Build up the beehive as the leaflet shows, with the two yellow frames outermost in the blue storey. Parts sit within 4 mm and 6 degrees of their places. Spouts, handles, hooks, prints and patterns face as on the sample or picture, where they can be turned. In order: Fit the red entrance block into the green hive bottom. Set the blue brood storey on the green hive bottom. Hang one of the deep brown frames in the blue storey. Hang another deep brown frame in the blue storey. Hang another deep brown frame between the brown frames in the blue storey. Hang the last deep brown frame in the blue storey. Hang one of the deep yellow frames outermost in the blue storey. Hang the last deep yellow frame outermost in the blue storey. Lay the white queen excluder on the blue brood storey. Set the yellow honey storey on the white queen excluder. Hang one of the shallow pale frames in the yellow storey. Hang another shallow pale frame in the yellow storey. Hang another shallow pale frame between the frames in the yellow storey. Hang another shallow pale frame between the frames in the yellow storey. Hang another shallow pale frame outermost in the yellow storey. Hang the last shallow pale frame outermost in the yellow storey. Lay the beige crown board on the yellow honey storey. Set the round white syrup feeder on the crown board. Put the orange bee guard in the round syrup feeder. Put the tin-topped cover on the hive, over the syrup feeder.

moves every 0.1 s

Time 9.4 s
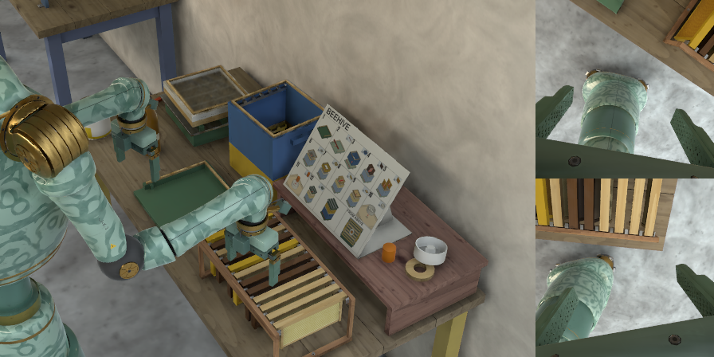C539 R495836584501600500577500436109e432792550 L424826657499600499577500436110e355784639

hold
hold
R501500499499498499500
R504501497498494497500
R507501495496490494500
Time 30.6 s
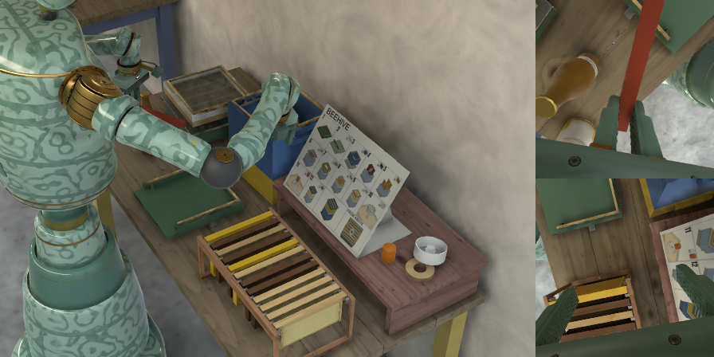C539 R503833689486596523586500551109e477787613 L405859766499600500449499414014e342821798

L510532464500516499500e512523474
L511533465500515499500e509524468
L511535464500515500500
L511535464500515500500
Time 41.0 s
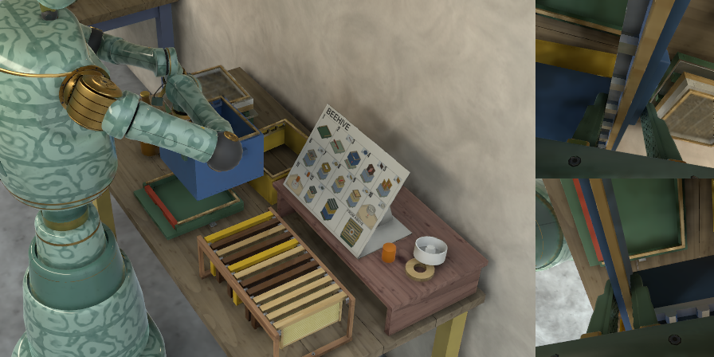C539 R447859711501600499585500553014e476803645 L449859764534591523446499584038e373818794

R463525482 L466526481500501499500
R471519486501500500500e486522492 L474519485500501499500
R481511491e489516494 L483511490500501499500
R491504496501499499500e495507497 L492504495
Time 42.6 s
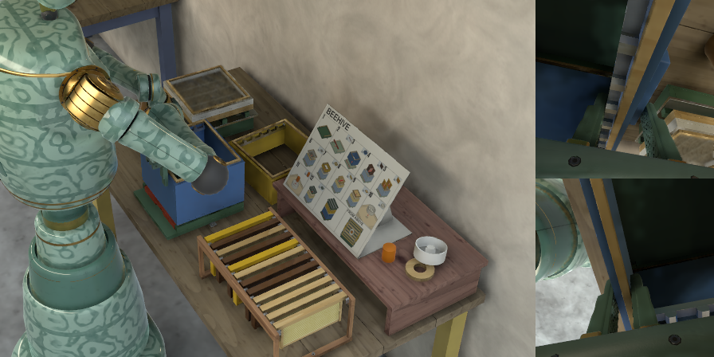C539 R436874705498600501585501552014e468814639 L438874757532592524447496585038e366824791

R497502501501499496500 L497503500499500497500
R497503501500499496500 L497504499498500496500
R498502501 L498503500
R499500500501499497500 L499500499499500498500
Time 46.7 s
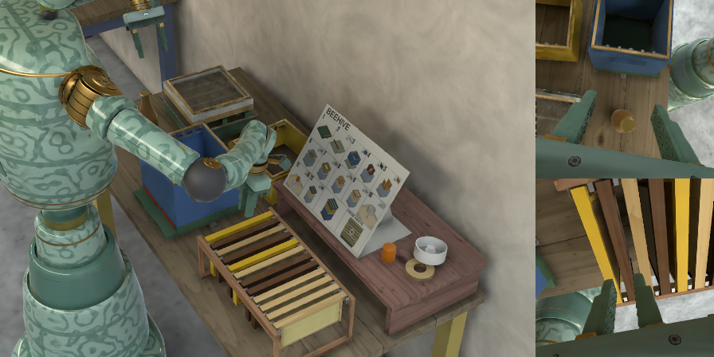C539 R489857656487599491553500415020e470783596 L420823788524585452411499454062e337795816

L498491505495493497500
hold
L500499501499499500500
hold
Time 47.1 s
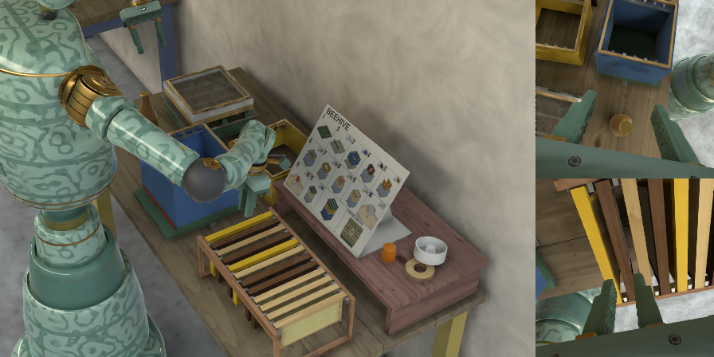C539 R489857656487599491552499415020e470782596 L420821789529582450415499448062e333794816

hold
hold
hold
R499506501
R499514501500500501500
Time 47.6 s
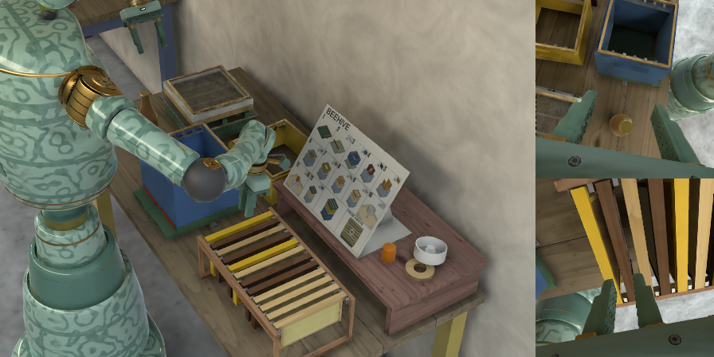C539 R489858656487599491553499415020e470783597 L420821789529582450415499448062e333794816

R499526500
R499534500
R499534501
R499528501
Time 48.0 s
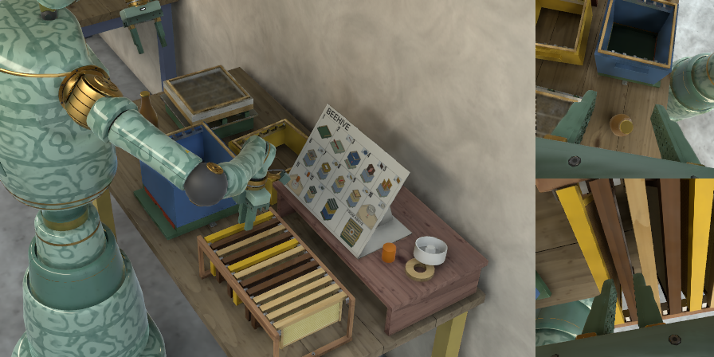C539 R489871656486599491553500415020e470789600 L420821789529582450415499448062e333794816

R499520500
R499514499
R500507500
R500503500
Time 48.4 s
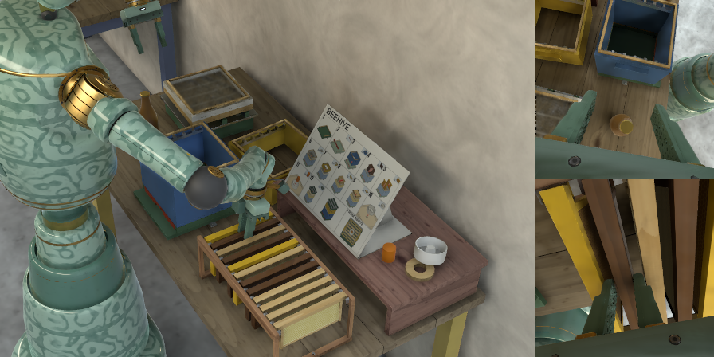C539 R489877656486599491553500415020e470792601 L420821789529582450415499448062e333794816

hold
R499499500500500500480
hold
R500499500
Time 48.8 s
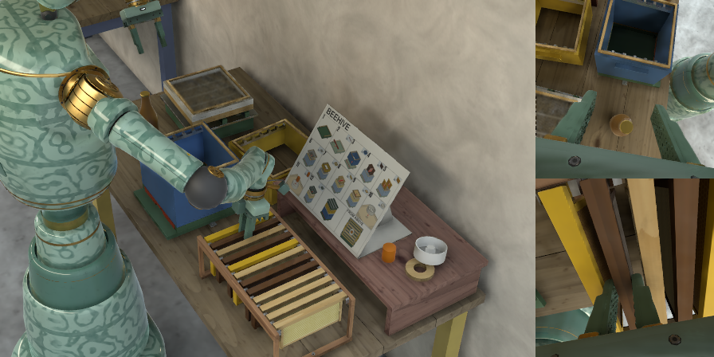C539 R489877656486599491552500415017e470792602 L420821789529582450415499448062e333794816

hold
hold
hold
R500491500
R500480500
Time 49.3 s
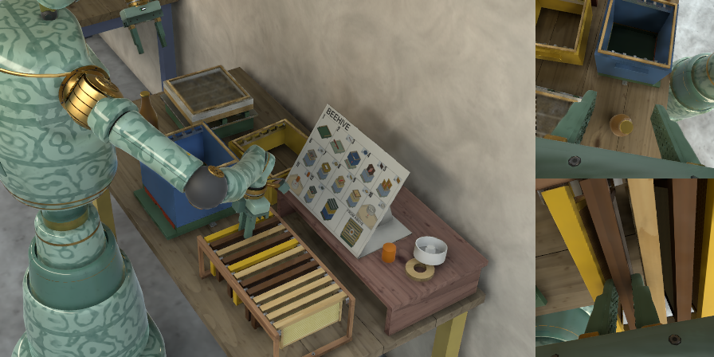C539 R489875656486599491552500415016e470791601 L420821789529582450415499448062e333794816

R500465500
R499452500
R500445500
R500443500
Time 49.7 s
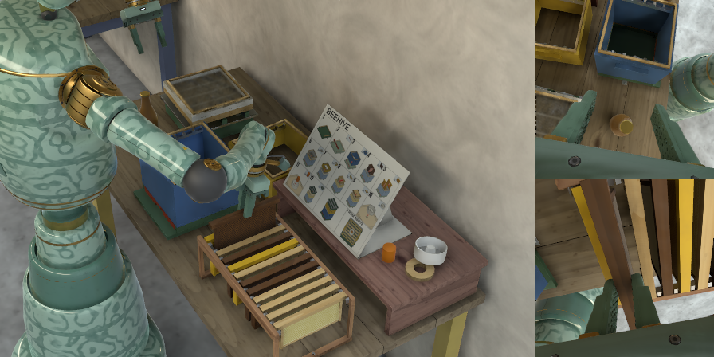C539 R489856656486599491553500415016e470783597 L420821789529582450415499448062e333794816

R500443501
R499443503500499500500
R495447511500494500500
R492453521500488500500
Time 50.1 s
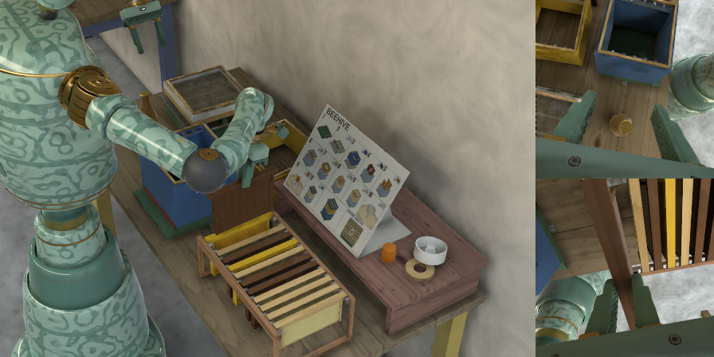C539 R487833659487599491557500418016e471775595 L420821789529582450415499448062e333794816

R489465530500484501500
R487477534500481501500
R486488535500480500500
R486494535500481500500
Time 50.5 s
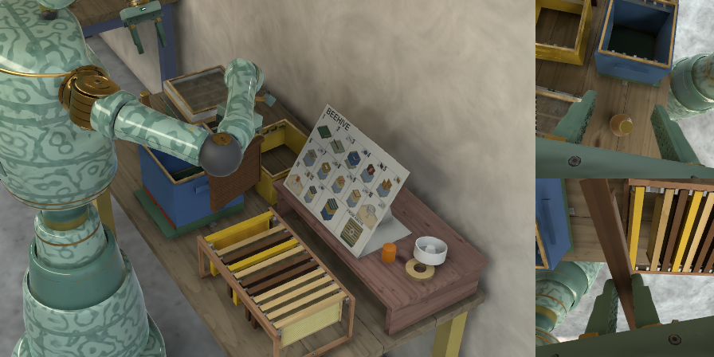C539 R482825673490599487577499436016e478774607 L420821789529582450415499448062e334794816

R486497535500481500500
R487498535501481500500
R486499535501481500500
R486500534500480500500
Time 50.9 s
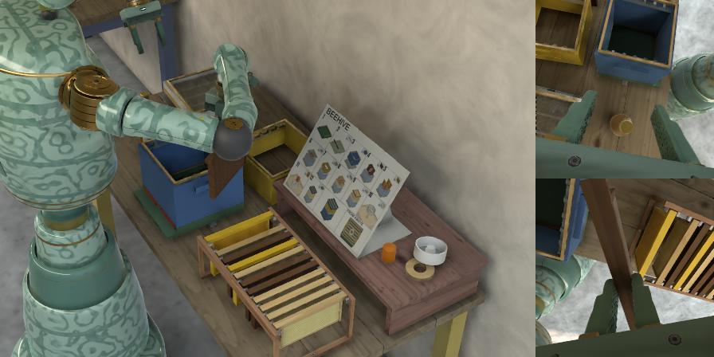C539 R477824686493599485590500457016e483775622 L420821789529582450415499448062e334794816

R486500534500480500500
R486500535501481500500
R486501535501481500500e502508538
R487502534500481500500e499510539
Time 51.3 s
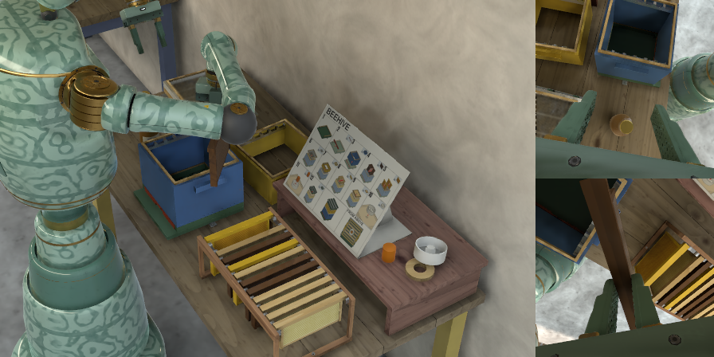C539 R471825702498599484599500488016e485777639 L420821789529582450415499448062e334794816

R486503534500481500500
R486503534501481500500
R486504534501481500500
R486505534501481499500
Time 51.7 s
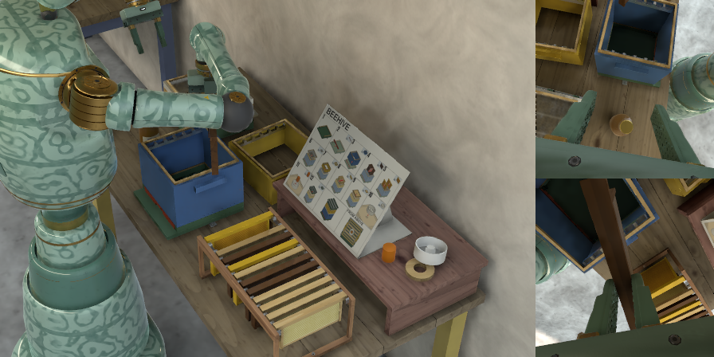C539 R465827717503599484599500515016e483780655 L420821789529582450415499448062e333794816

R486506535500481499500e488514536
R486507534500481500500e486516535
R487508534500481500500
R488508531501482500500
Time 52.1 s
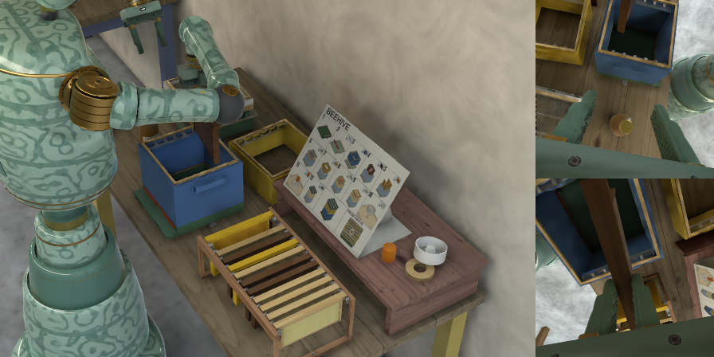C539 R460830731508598484591500542016e478786670 L420821789529582450415499448062e334794816

R490505524501486500500e488504521
R493503515501491500500e493499513
R497501507
R499501502500499500500
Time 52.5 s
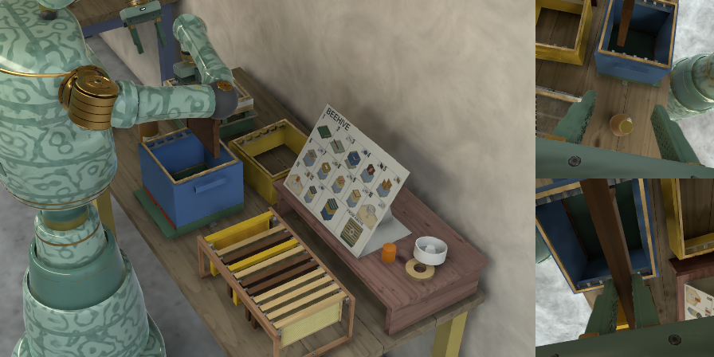C539 R457832737509599486585499552016e474787676 L420821789529582450415499448062e333794816

hold
R500499499
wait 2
R500499499
R501499499
hold
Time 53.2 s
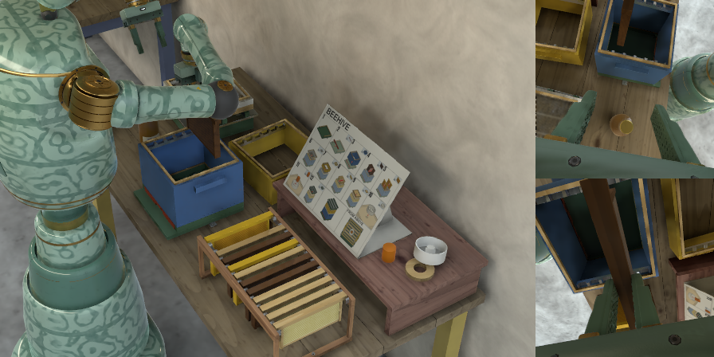C539 R458832737509599486585499552016e474787676 L420821789529582450415499448062e333794816

hold
hold
R499505499
R499513499
R500526500501500501500
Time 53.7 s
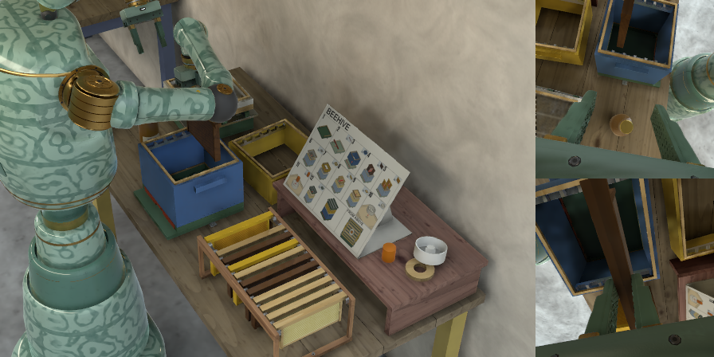C539 R458836737509599486585499552016e473789676 L420821789529582450415499448062e333794816

R500536501
R499543501502500501500e484539493
R499546501e481540492
R499546500502500501500
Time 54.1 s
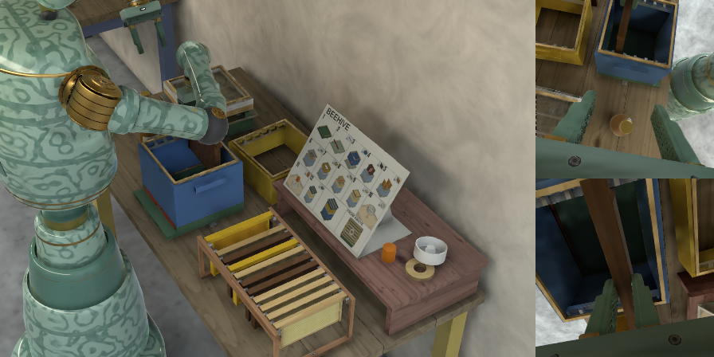C539 R458854737507599488585500552016e467803673 L420821789529582450415499448062e333794816

R499541500
R499530500
R500519500
R501511499
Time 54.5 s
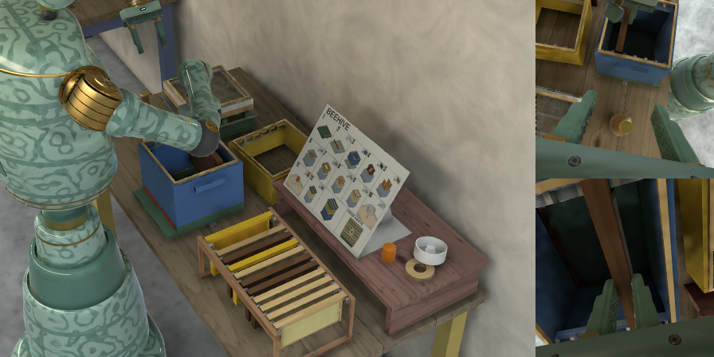C539 R458866737507599489585500552016e462812672 L420821789529582450415499448062e334794816

R501507498
R500508498498500499500
R500510499496500498510
R500507500497500498504
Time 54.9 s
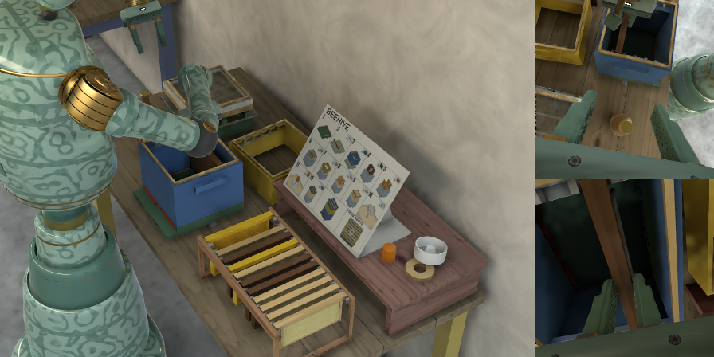C539 R458870737509599485585500552026e460813673 L420821789529582450415499448062e333794816

hold
R500500499
hold
hold
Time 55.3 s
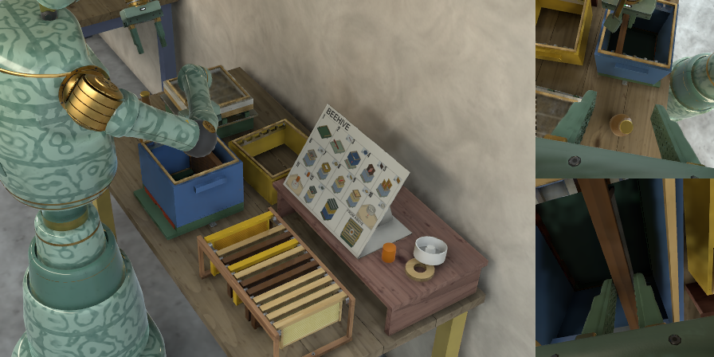C539 R458870737509598485585500552020e460813673 L420821789529582450415499448062e334794816

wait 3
R499500500
hold
hold
R500500500
hold
R500498500
R500491499
R501484495500502500500
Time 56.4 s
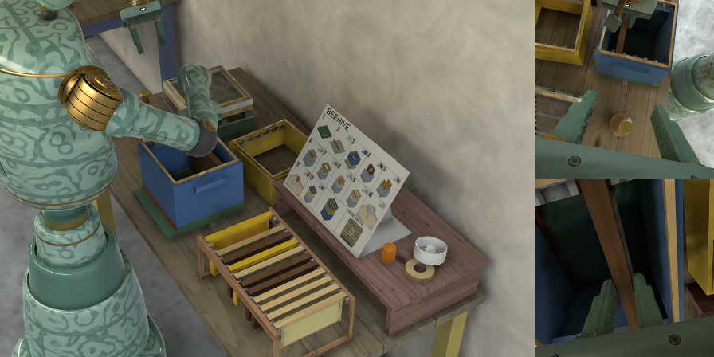C539 R458869737509599485585500552020e460812673 L420821789529582450415499448062e333794816

R506477484500507500500
R512475471500513500500
R516479462500517500500
R516486459500519500500e520491463
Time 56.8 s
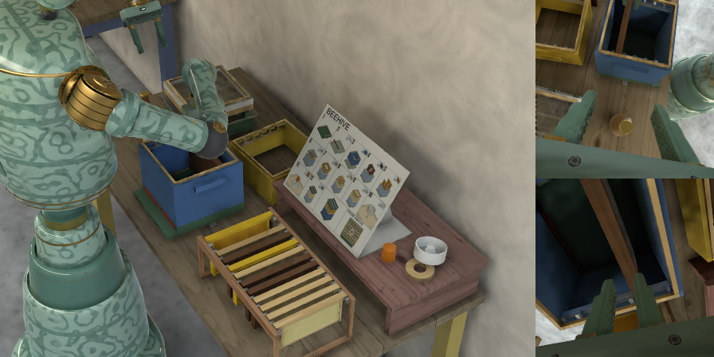C539 R462860727507599485593499538020e469808664 L420821789529582450415499448062e333794816

R516492459499520500500e515494461
R516496459499520501500
R516498459500520501500
R516499459500520500500
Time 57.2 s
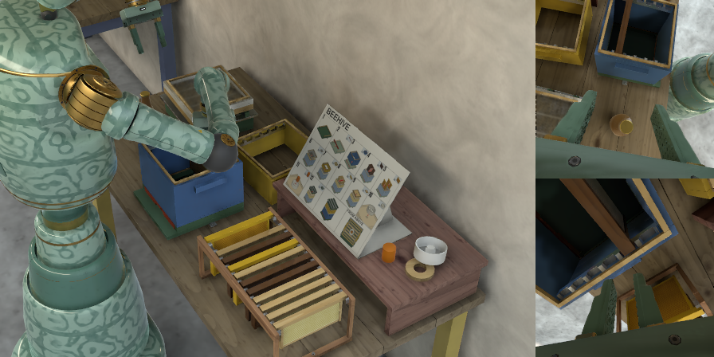C539 R469857710502599484599500510020e474805647 L420821789529582450415499448062e333794816

R516499459499519500500
R517500459499519500500
R517500460500519500500e499495459
R516500460500519500500e497495460
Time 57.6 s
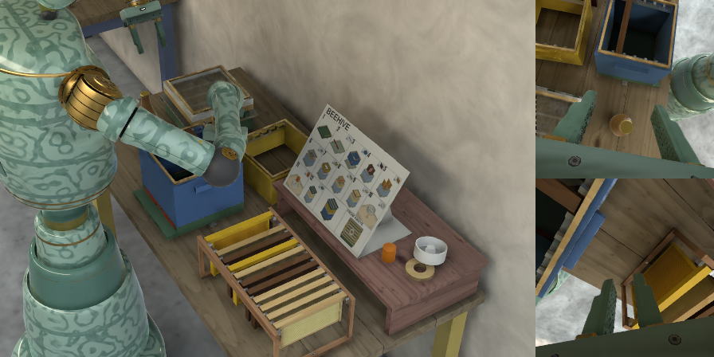C539 R476857693498599484598499482020e476802630 L420821789529582450415499448062e333794816

R516500459499519500500e495492461
R516499460499519500500
R516499460500519500500
R516500460500519500500
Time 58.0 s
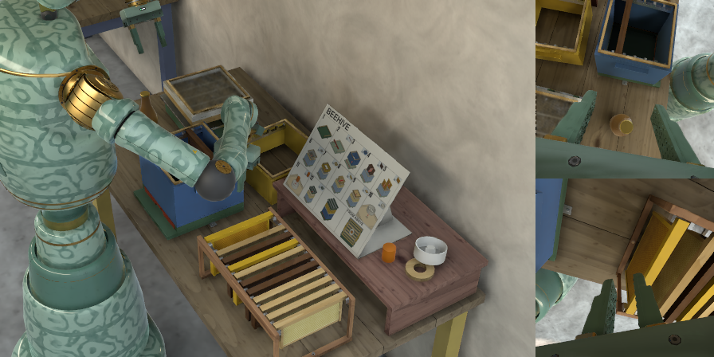C539 R483857676493599485590500456020e473798613 L420821789529582450415499448062e333794816

R517500460500519500500
R517500460500519500500
R516500460500519500500
R516500461500519500500
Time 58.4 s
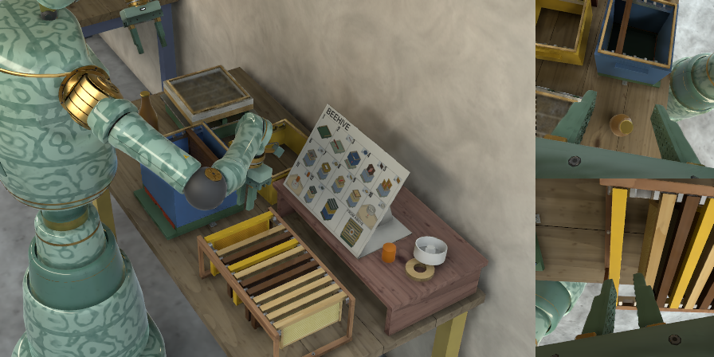C539 R490857660489599488574500433020e469792600 L420821789529582450415499448062e333794816

R516500461500519500500
R516499464499517500500
R512499472499513500500
R507500482500509500500
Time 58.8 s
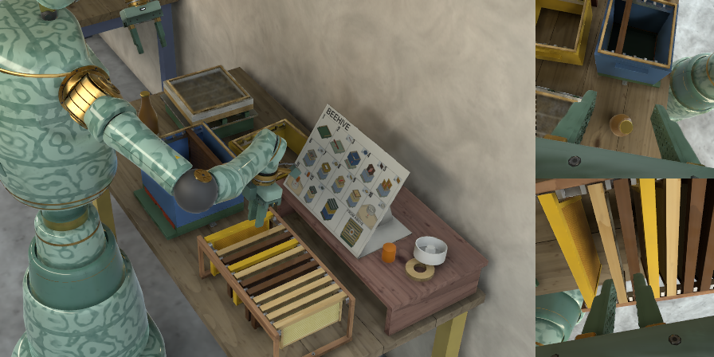C539 R496857645486599491556500417020e465786592 L420821789529582450415499448062e333794816

R503500491
hold
hold
hold
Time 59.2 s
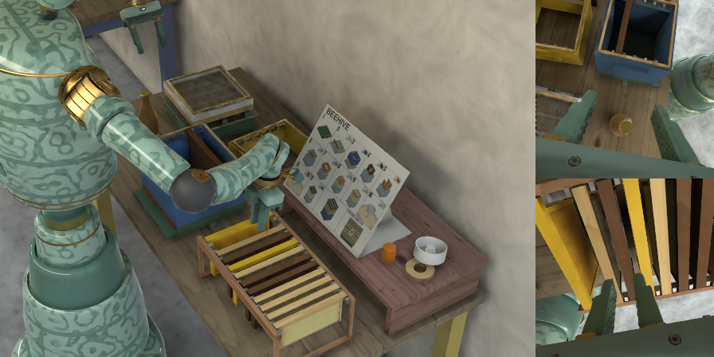C539 R497857643486599491553500415020e464785590 L420821789529582450415499448062e333794816

R500506500
R500514500
R499526500
R500534500500501499500
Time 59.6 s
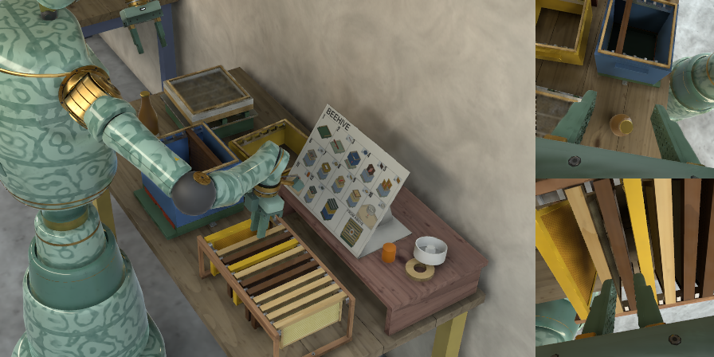C539 R497865643486599491553500415020e464787592 L420821789529582450415499448062e333794816

R500533500
R500526500
R499520500
R500514500
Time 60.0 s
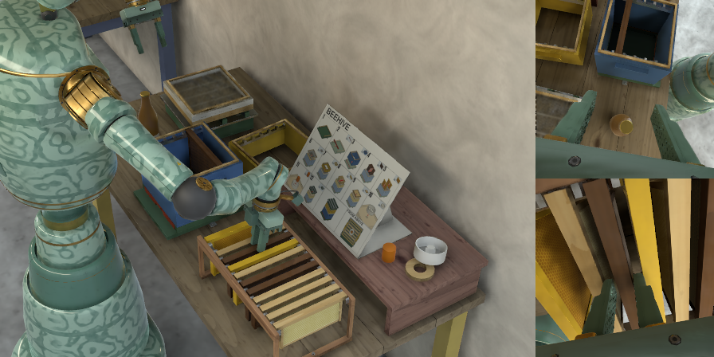C539 R497876643486599491552500415020e464793594 L420821789529582450415499448062e333794816

R500508499
hold
R499500500
R499499500500500500479
hold
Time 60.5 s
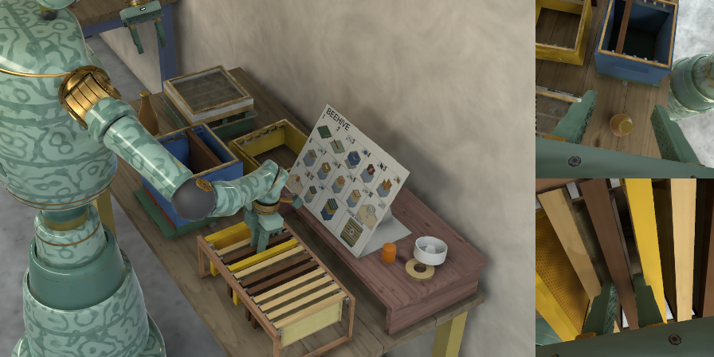C539 R497877643487599491552500415020e464794595 L420821789529582450415499448062e333794816

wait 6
R500499501
hold
hold
hold
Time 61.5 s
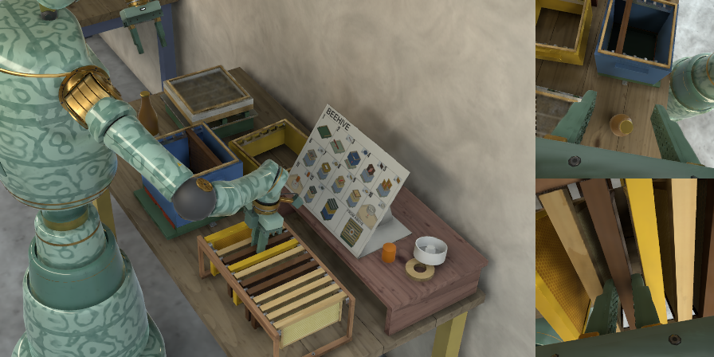C539 R497877643487599491552500415016e464794595 L420821789529582450415499448062e333794816

R500490500
R500480500
R500464500
R499452500
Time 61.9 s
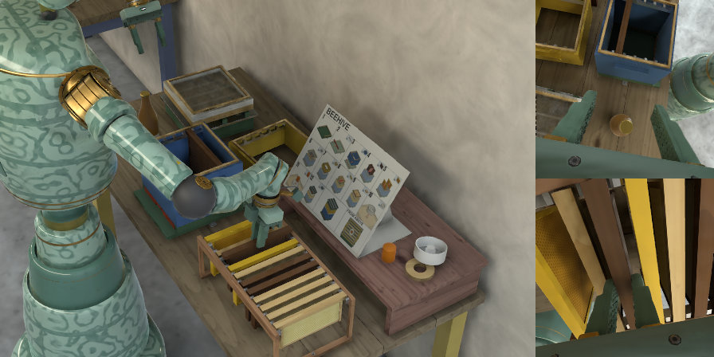C539 R497872643487599491552500415016e464791593 L420821789529582450415499448062e333794816

R500444499
R500442500
R499441501
R498442503500498500500
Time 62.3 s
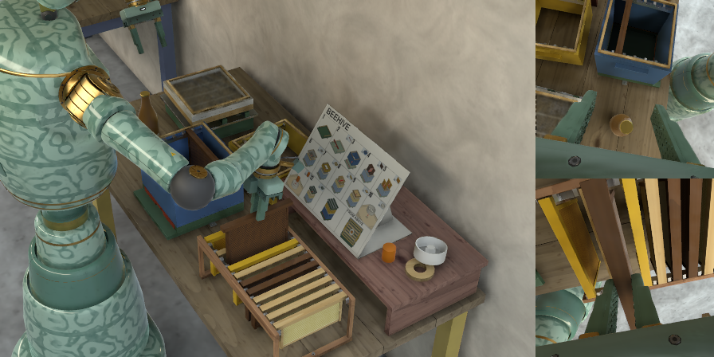C539 R497846643487599491552499415016e464780588 L420821789529582450415499448062e333794816

R492446511500493500500
R485453521500489501500
R479466529500485501500
R476478534500482500500
